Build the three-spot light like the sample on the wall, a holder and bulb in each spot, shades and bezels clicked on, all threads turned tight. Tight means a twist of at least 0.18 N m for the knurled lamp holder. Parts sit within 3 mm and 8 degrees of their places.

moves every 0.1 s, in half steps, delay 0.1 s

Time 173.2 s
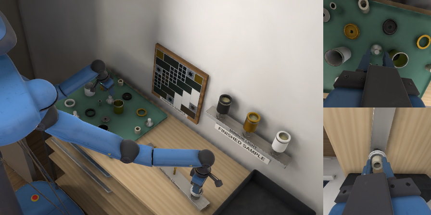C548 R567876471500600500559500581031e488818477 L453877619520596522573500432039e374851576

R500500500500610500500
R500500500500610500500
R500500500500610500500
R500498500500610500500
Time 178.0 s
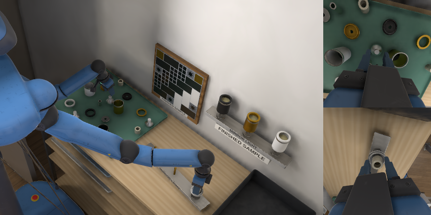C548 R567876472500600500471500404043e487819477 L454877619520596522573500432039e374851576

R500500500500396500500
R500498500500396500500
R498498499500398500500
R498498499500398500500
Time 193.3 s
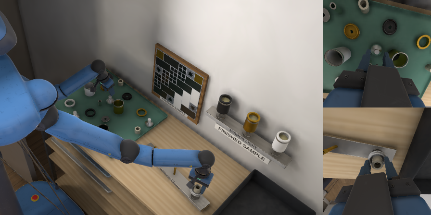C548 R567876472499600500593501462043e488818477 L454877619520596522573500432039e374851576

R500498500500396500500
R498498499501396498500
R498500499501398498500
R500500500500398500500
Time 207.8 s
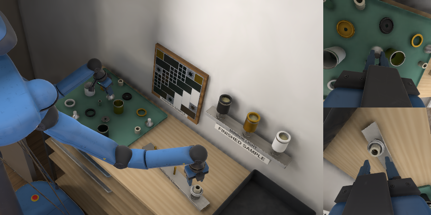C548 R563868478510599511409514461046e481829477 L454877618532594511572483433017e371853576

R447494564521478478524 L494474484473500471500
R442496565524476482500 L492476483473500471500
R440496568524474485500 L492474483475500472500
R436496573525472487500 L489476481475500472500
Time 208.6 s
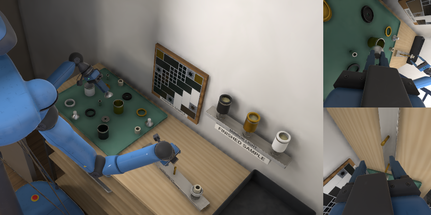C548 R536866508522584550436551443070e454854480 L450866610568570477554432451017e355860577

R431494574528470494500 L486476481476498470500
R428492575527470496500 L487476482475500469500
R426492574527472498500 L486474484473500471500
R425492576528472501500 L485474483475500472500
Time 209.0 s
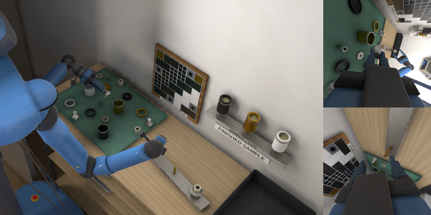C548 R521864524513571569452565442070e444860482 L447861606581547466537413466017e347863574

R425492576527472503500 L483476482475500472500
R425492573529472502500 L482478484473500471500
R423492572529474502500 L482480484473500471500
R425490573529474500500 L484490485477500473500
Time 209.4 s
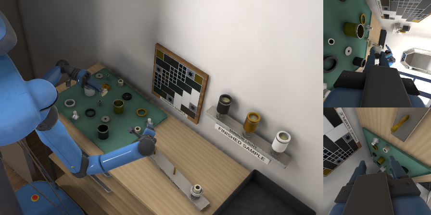C548 R504862541497555583463577448070e435863484 L443856603589522460517403485017e341865569

R425490573528474497500 L487500487480500475500
R426490571529476492500 L493504493485500483500
R428490568530476491500 L497506498489500491500
R429492566530476491500 L499502502496500495500
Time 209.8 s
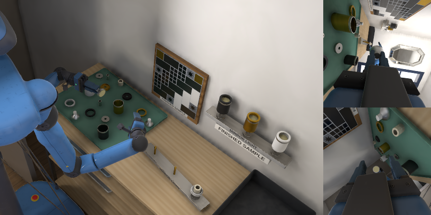C548 R488860557482537591475588459070e426865486 L441856600591502458502400499017e336866565

R426492567530476491500 L500500500
R427490565528476490500 L500500500500500500500
R428490563528476490500
R427492565528476490500
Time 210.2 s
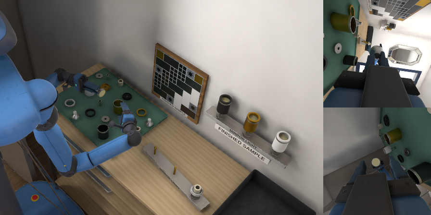C548 R472858572467519592489596476070e420866487 L441856601591500458500400500017e336866565

R431492563527478491500
R439492554524480492500
R450494544522484492500
R466496531515488495500 L501498498
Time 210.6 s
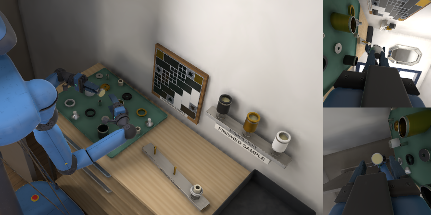C548 R457857585453504588498600494070e419866489 L440856601591500458500400500017e336866565

R479498518508492498500
R490498508
R496500502501500498500
hold
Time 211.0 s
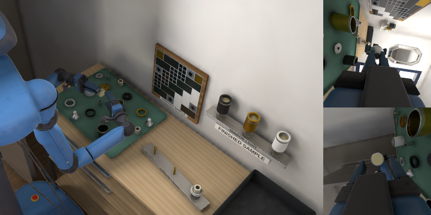C548 R453856589449500586500600500070e419866491 L441856600591500458500400500017e336866565

hold
R491498506
R480498516
R469500525500498500500
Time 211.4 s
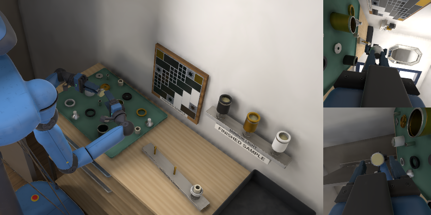C548 R452856590449500586500600500070e419866491 L441856600591500458500400500017e336866565

R467500529
R473498523500498500500
R481498514
R491500506
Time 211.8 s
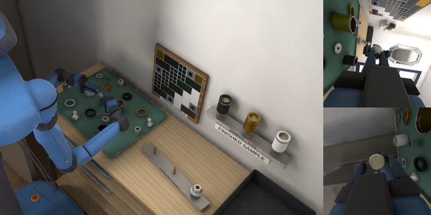C548 R446856595448500585500600500070e418866492 L441856601591500458500400500017e336866565

hold
R500500500
R500498500500500500473
hold
hold
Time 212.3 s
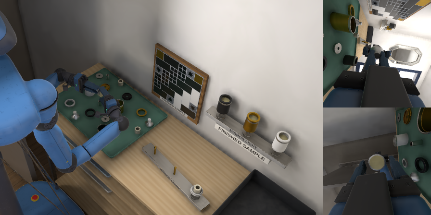C548 R445856596448500585500600500070e418866492 L441856600591500458500400500017e336866565

R500500500
hold
hold
hold
R500500500500500500494
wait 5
L498498499500500500525
hold
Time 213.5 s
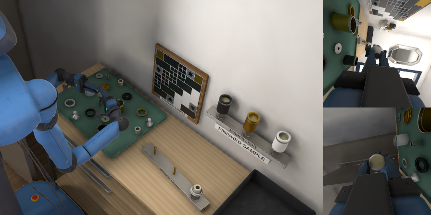C548 R445856596448500585500600500047e418866492 L441856600591501458501400500017e336866565

hold
L500500500
hold
hold
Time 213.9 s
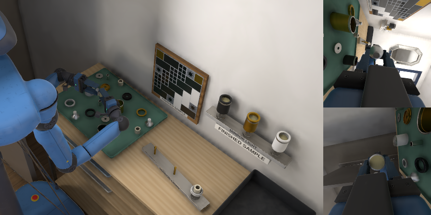C548 R445856596448500585500600500047e418866492 L441856600591501458501400500042e336866565

hold
hold
R508500491498500499500 L490500508
R519500481494502498500 L479500518
R534500469491504496500 L471500527508496503500
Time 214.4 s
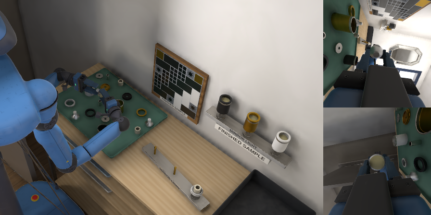C548 R447856595448501585500600499047e418866492 L439856602591501458501400500042e336866565

R546500458485506493500 L465500532516492505500
R562502445480508490500 L465500532524486511500
R571502434477510488500 L469498530529484514500
R575502427474512485500 L470496528529484514500
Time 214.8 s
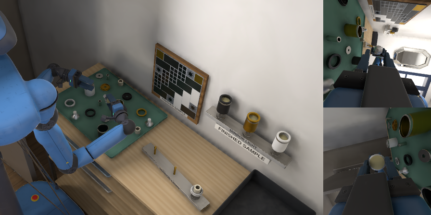C548 R458857584453515587506599486047e420866490 L432856609593511466507401486042e334866564

R579500425474512485500 L472494529529482514500
R579500425476512482500 L472492529531482515500
R578502427477512476500 L472490529531484515500
R575500432481512471500 L469490530529484514500
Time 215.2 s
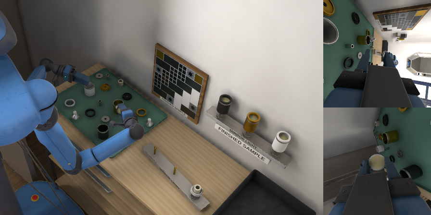C548 R475857567465536586516593467047e425865490 L426855615595528483520408466042e332867561

R570500436482512469500 L469490530530482512500
R565500440484512469500 L469488530532482513500
R563500443484512469500 L469488530531482515500
R563500443484514469500 L469488530531482515500
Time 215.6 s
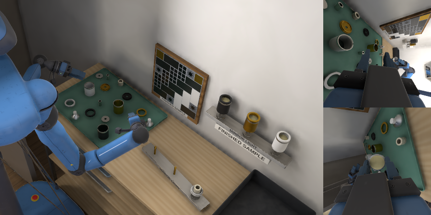C548 R490857553483553583532582454047e431864488 L419852622592539503535421449042e330867559

R566500442483516470500 L469488530529484514500
R567500441482516472500 L469488530529484514500
R567498436481516474500 L469486530531482515500
R573498431478518474500 L469486530532482513500
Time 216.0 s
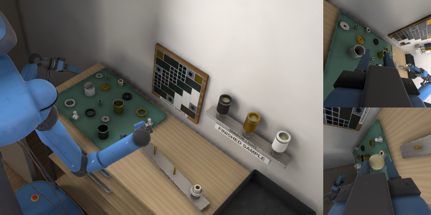C548 R504857540505565576542567439047e434863486 L412850629586545524550439438042e329867557

R575498427476520478500 L468486532530482512500
R577496424477522480500 L468486532529482514500
R580496420478522483500 L466484531531482515500
R581496419476522485500 L467484529531484515500
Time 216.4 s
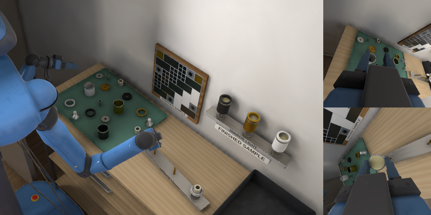C548 R521857523527574561541548423047e440861484 L405847636576545546564460434042e327867554

R581496419475524487500 L467484529531484515500
R581496419477524488500 L466484531529482514500
R581496419477522488500 L466482531530482512500
R581496419477522492500 L468484527528484511500
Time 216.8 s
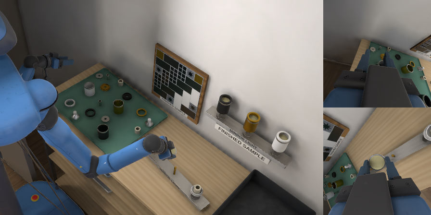C548 R538856505543580541531530410047e448857482 L397843643564540565575483436042e325867551

R577496421476522497500 L472486522526486512500
R570496424479520503500 L480488516518490509500
R561498430481516511500 L488492511511492505500
R554500437482514521500 L494496506
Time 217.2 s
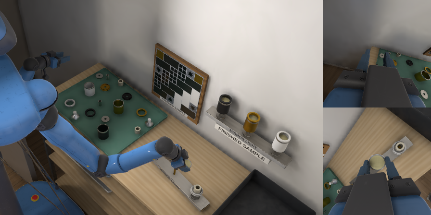C548 R554855487547586521517514402047e459851479 L392840647555533577581499442042e323867548

R548500443484514525500
R543502447486512522500
R539508454486508517500
R527512470489506510500
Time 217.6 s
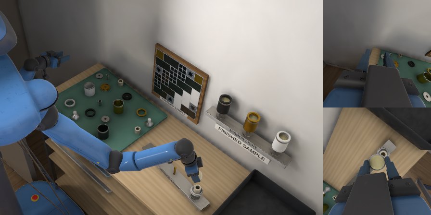C548 R565856475533594507506505400047e473839477 L392840647554532578582500443042e323867548

R512514484492504505500
hold
hold
R499500502
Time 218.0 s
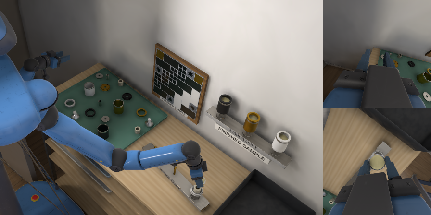C548 R567858471529596501504500400047e477834476 L392840647554532578582500443042e323867548

hold
hold
hold
R498504499
R497510501
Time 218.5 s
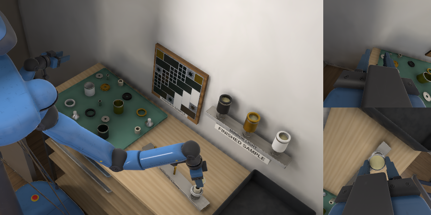C548 R567859471529596501504500400047e477834476 L392840647554532578582500443042e323867548

R497512501
R500512500
R500514500
R500516500
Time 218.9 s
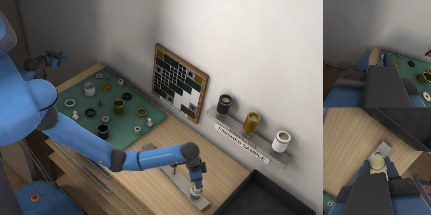C548 R567862471529596501504500400047e476835476 L392840647554532578582500443042e323867548

R500514500
R498512499
R497508501
R500504500
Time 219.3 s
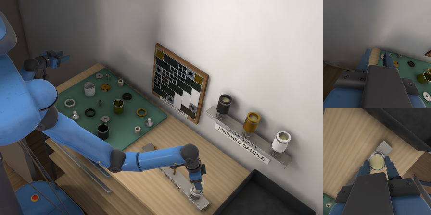C548 R567865471529596501504500400047e475836476 L392840647554532578582500443042e323867548

hold
hold
R500504500
R500510500
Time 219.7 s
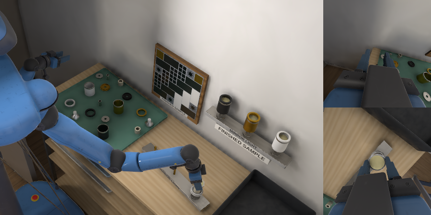C548 R567865471529596501504500400047e475836476 L392840647554532578582500443042e323867548

R500514500
R500512500500500500516
hold
hold
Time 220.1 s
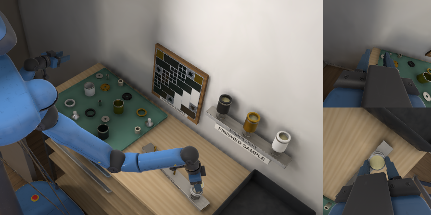C548 R567868471529596501504500400047e475837477 L392840647554532578582500443042e323867548

hold
hold
hold
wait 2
R500488500
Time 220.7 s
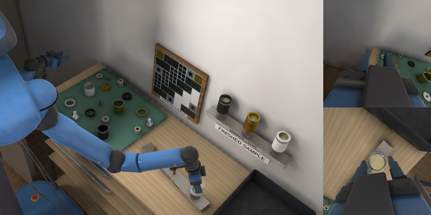C548 R567868471529596501504500400063e475837477 L392840647554532578582500443042e323867548

R496474502501498498500
R486468515499496497500
R474472529499494497500
R460482548499490494500
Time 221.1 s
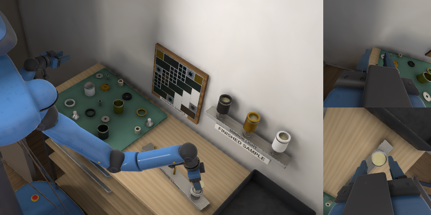C548 R565863474531595502506500400063e474838477 L392840647554532578582500443042e323867548

R447494561499488490500
R440502571500486486500
R437502576500486481515
R433504578502486482500
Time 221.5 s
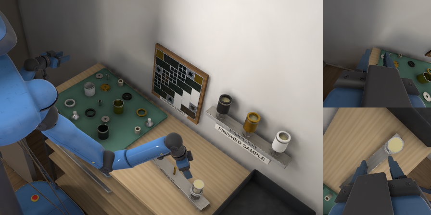C548 R554861488539592505515499401063e464847482 L392840647554532578582500443042e323867548

R431504582504486483500
R431504582504484486500
R431504582504484491500
R431506582503484492500
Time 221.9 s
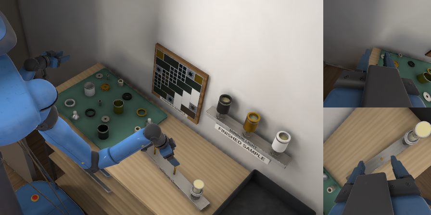C548 R539862506549587511526498403078e448857488 L392840647554532578582500443042e323867548

R430506583504484493500
R428504582505486496500
R428504582505486496500
R428506582506484499500
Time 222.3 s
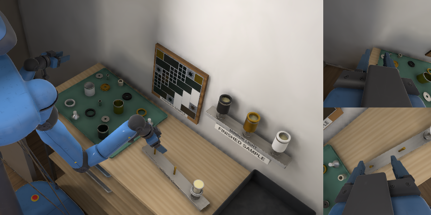C548 R523863524551584519536499407078e435862491 L392840647554532578582500443042e323867548

R428506582504484500500
R428506582503484502500
R427506581503484502500
R427504581505484503500
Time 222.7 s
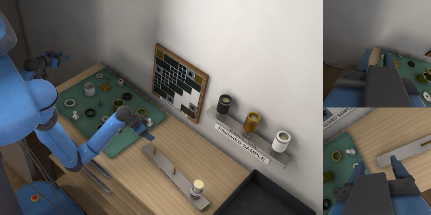C548 R507864542549583527547501412078e426865493 L392840647554532578582500443042e323867548

R425506583505484503500
R425506583505484503500
R427504581504484505500
R427506581502484504500
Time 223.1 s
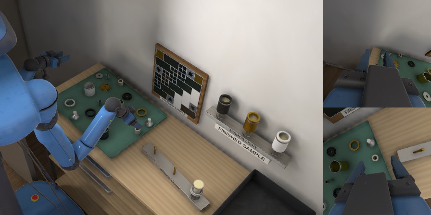C548 R491866561543583535557505418078e421865495 L392840647554532578582500443042e323867548

R425506583502484504500
R427506581501484506500
R427504581498484506500
R425506580498484506500
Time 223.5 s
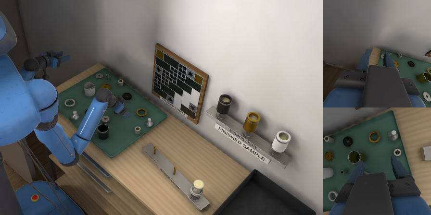C548 R475867579536584540566507425078e419865499 L392840647554532578582500443042e323867548

R426506578497484505500
R426506578494484506500
R426506578493484507500
R426506578491484506500
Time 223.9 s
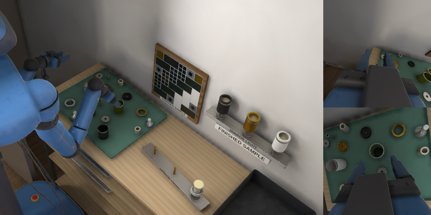C548 R458869597528587541574507433078e418862509 L392840647554532578582500443042e323867548

R425506576490484505500
R425506576487484506500
R426506574484484506500
R426506574482486505500
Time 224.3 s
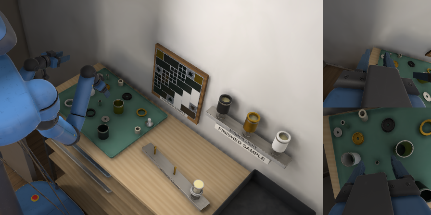C548 R442870614520592535581505442078e417857523 L392840647554532578582500443042e323867548

R427506572483486504500
R435504568489486502500
R443502559494488501500
R459502542497492501500
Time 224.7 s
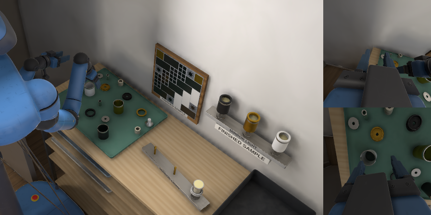C548 R427872629515595526587500450078e413847539 L392840648554532578582500443042e323867548

R477500525500494500500
R491500511
hold
R500498500500500500500
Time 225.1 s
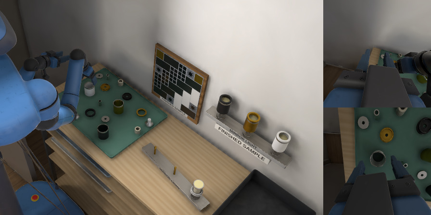C548 R423872634514596526588500453078e410843544 L392840647554532578582500443042e323867548

hold
R500502500
R500510500
R501520498
